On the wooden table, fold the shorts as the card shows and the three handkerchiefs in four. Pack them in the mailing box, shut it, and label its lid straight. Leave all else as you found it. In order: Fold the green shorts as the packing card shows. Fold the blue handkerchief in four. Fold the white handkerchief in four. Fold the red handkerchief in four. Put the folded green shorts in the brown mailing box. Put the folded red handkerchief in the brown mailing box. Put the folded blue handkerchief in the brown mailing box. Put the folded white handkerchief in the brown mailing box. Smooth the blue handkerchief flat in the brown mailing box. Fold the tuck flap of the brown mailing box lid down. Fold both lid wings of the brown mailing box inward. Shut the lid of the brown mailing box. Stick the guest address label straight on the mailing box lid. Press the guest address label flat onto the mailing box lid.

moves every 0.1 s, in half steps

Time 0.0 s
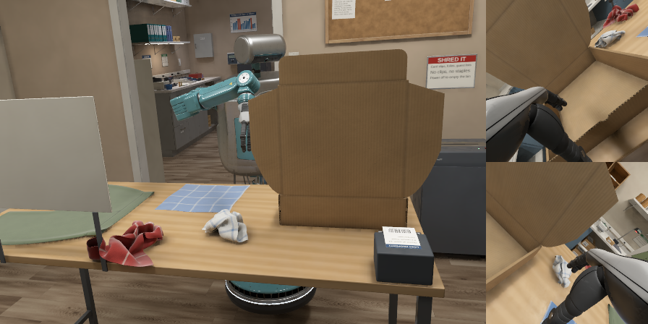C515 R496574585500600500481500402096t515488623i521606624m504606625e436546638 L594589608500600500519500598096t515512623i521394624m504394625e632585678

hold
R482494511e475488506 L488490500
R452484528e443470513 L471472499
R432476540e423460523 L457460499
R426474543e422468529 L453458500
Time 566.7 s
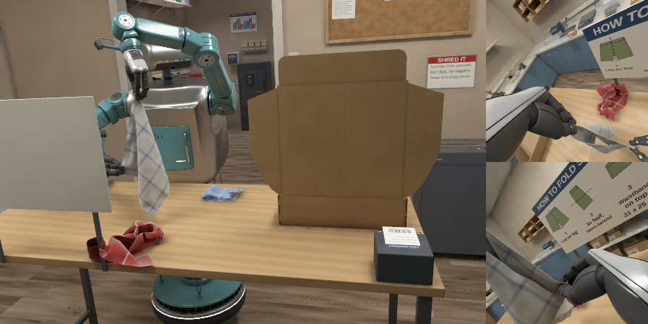C515 R390584569594518471471500404000t514543622i521555625m504555624e301579657 L412526564491599511438486577000t514460625i520449626m505451625e462496612

hold
hold
hold
hold
hold
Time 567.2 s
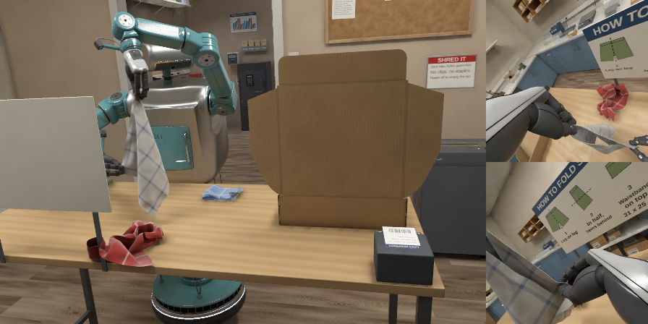C515 R390584569594518471471500404000t514543622i521555625m504555624e301579657 L412526564491599511438486577000t514460625i520449626m505451625e462496612

hold
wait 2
R498500500 L500502502
R487496508504498510500 L497508507500508500500
R472492517505496519500 L496512511500516500500
R465488520506494523500 L494514513500520500500
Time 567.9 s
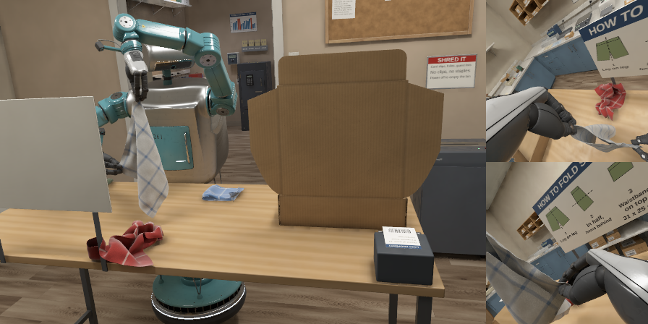C515 R388584571593522472472500404000t514543622i521555625m504555624e297572658 L412527565492599511441486580000t514460625i520449626m505451625e465496612

R463490520508494523500 L494516513500520502500
R465490520508494525500 L494518513502518502500
R465488520508494525500e478402512 L496516513502518502500
R465484522508494525500e486398512 L496516513500520500500
R465482522508494523500e494398513 L496516513500520500500
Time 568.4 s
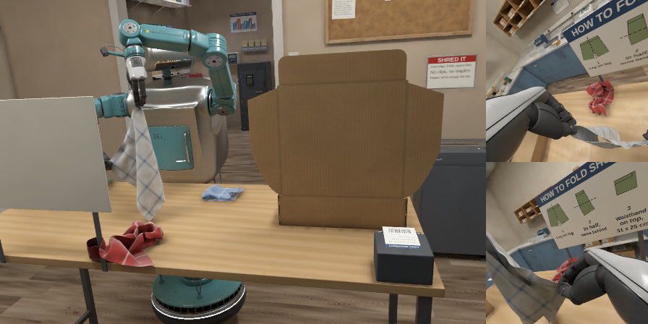C515 R377581577587546480477501403000t514543622i521555625m504555624e291548661 L411532569493599513458485589000t514460625i520449626m505451625e470497610

R467480522508494523500e497398519 L494516513500520502500
R465480520508494525500 L494516513502520502500e516500499
R467480520508494525500 L496516513502518500500
R467478522508494525500e526392520 L494514515500518500500
R469476521508496525500e538390520 L494516513500520502500
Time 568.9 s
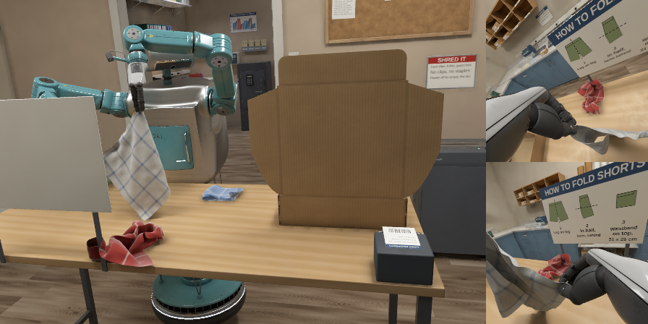C515 R368577583576564488482503402000t514543622i521555625m504555624e293522666 L409536573496599515474485595000t514460625i520449626m505451625e474498610

R468472517508496525500e544396521 L496516513500520502500
R468470517508496525500e529432526 L496518513500518502500
R471472519508494525500e501480528 L494516513502518500500
R473476521508494525500e482510527 L492516513502520500500
R473474521508494523500e482514523 L494516513500520500500
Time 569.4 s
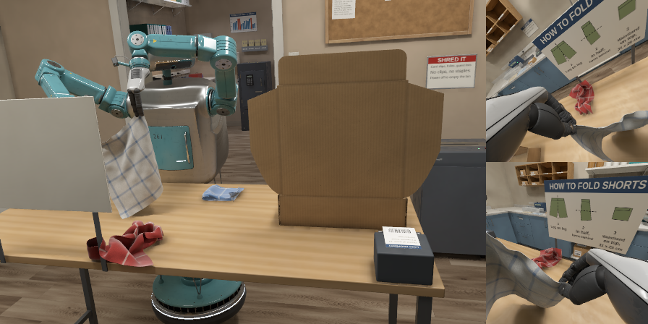C515 R360571588561579494484505401000t514543622i521555625m504555624e296508673 L408540576498599516490484598000t514460625i520449626m505451625e478500608

R477470520508494523500e487510518 L496516513500520502500
R481470519508494525500e494504511 L496516515500520502500
R481472517508494525500e497502507 L494516513502518502500
R480472515508494523500e499500504 L494516513502518500500
R483472517508494523500e500500500 L494516513500520500500
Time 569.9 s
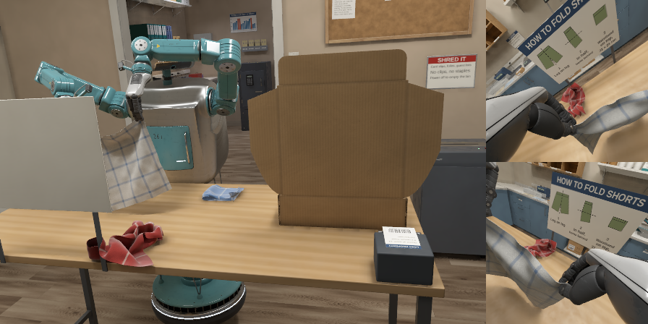C515 R352563593541591504488509401000t514543622i521555625m504555624e294510677 L406545580500599517510483598000t514460625i520449626m505450625e481502607

R483472517508494523500e502496500 L494516513500520500500
R484474515508494523500e505494495 L496516513500520502500
R488476514508494525500e507494491 L496516513500518502500
R492476513508496525500e510492486 L494516513500518502500
R492476515508496523500 L494516513502520500500
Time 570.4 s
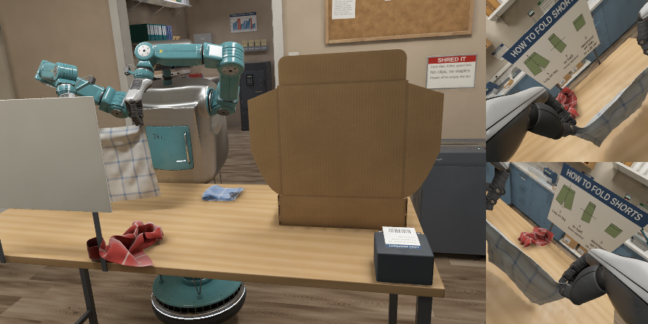C515 R348556598519597512490514401000t514543622i521555625m504555624e296508675 L405549584502599517527483595000t513460625i520449626m505450625e484505605

R490478516508494523500 L494516513502520500500
R490478514508494523500e515484491 L496516513500518500500
R495486509505496515500 L497510509500512502500
R498496502
hold
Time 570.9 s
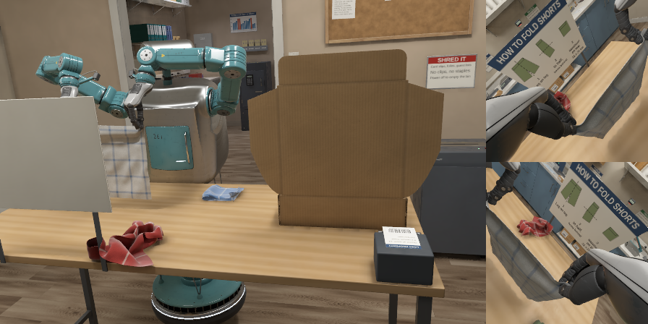C515 R345552601504599517492517402000t514543622i521555625m504555624e298505674 L404552586504598517539483590000t513460625i520449626m505450625e485507604

hold
hold
hold
hold
hold
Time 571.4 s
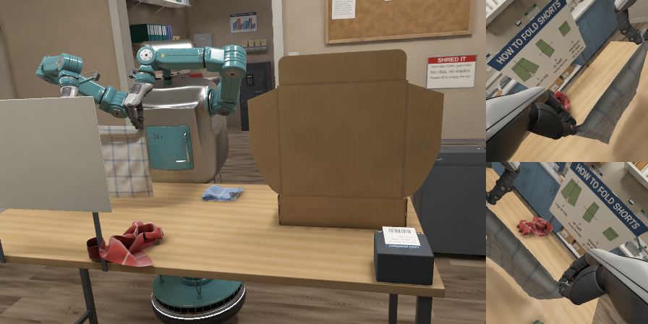C515 R345552601504599517492517402000t514543622i521555625m504555624e298505674 L404552586504598517539483590000t513460625i520449626m505450625e485507604

hold
hold
hold
hold
hold
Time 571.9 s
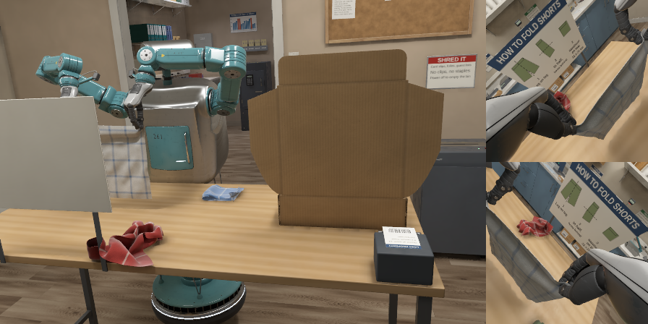C515 R345552601504599517492517402000t514543622i521555625m504555624e298505674 L404552586504598517539483590000t513460625i520449626m505450625e485507604

hold
hold
hold
hold
hold
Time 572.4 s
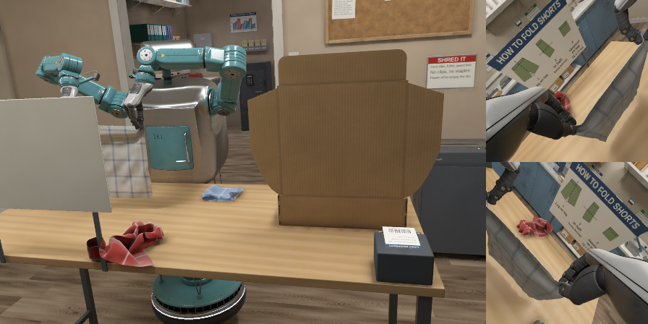C515 R345552601504599517492517402000t514543622i521555625m504555624e298505674 L404552586504598517539483590000t513460625i520449626m505450625e485507604

hold
hold
hold
hold
hold
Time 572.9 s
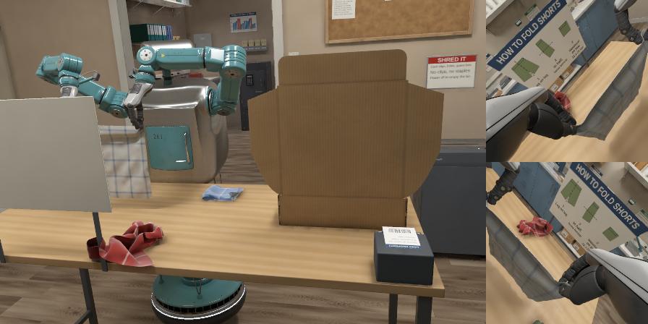C515 R345552601504599517492517402000t514543622i521555625m504555624e298505674 L404552586504598517539483590000t513460625i520449626m505450625e485507604

hold
hold
hold
hold
R500514500 L500514498
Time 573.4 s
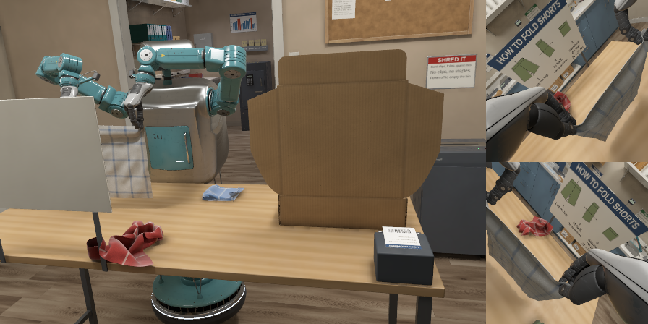C515 R345552601504599517492517402000t514543622i521555625m504555624e298505674 L404552586504598517539483590000t513460625i520449626m505450625e485507604

R500528498 L500530498
R499536496 L499536496500500498500
R499536494 L499536494
R498538490 L498538490
R495540483 L497540482
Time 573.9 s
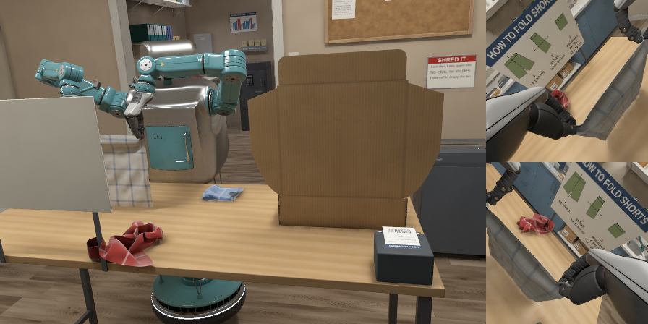C515 R345561600504599517492517402000t514543622i521555625m504555624e297508672 L404561585505598517539483590000t513460625i520449626m505450625e485511601

R493536473 L495536472
R492530465 L492530465
R494526463e510504474 L492526463e490512491
R492526461e510506474 L492526463
R492528463e510508474 L492528465
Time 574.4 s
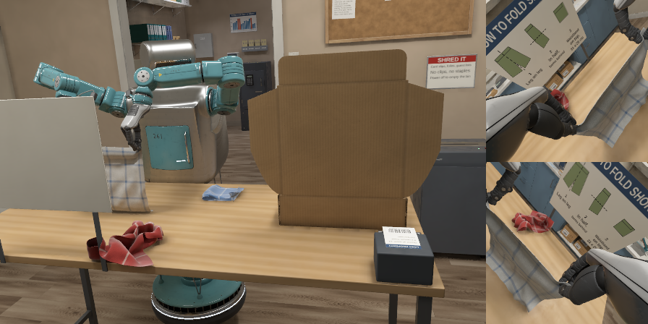C515 R343569591504598517492517402000t514543622i521555625m504555624e299511665 L402569576505598517539482590000t513460625i520449626m505450625e483516599

R492530465 L494530464
R493530467 L494530464
R493530467 L494530464
R492530465 L492532465
R492532465 L492532465
